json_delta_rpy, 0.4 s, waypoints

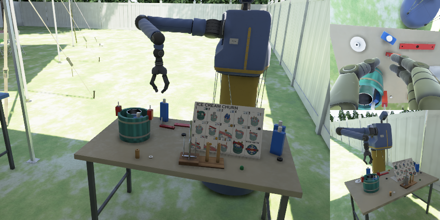R 554 -500 264, 0 4 -100, -7 100 4, 26, tips 0 -25 177, 15 23 178, -15 23 179. Base. Camera 2351 190 822, -88 -32 -35, -34 94 1

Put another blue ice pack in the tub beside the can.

{"arm": {"position": {"x": -61.0, "y": 5.0, "z": -35.9}, "rotation": {"roll": -0.3, "pitch": 0.6, "yaw": -5.1}, "thumb": {"thumb_x": 0.0, "thumb_y": 0.2, "thumb_z": 0.3}, "index": {"index_x": 0.0, "index_y": 0.0, "index_z": 0.5}, "middle": {"middle_x": 0.0, "middle_y": -0.1, "middle_z": 0.0}}}
